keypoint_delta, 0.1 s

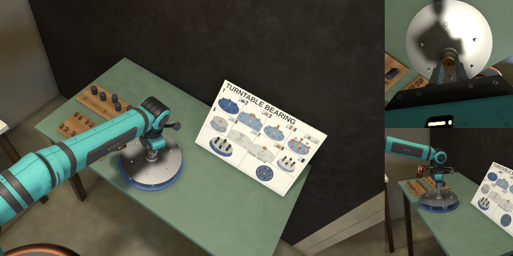R -20 956 573, 0 100 0, 50 0 -87, 27. Camera 1847, 11 81 58, 99 -14 0

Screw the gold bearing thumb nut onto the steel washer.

R500505499513500478487500524
